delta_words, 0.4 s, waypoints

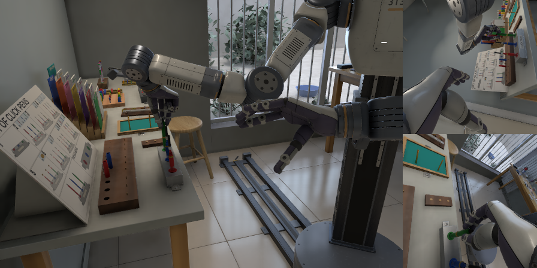R -133 322 863, 4 100 -3, 36 1 93, 8, tips 15 35 125, 24 57 126, 7 59 126, -10 41 61, -22 40 55. L 105 245 519, -83 52 -19, 47 49 -74, 96, tips 15 12 123, 21 -106 124, 4 -106 125, -13 -107 122, -28 -104 102. Base. Camera 453, -1 39 92, 100 4 0

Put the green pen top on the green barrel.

R right 1 open 9t500492499i500509499m500508499r500500501l500500501 L right 0 B500500500
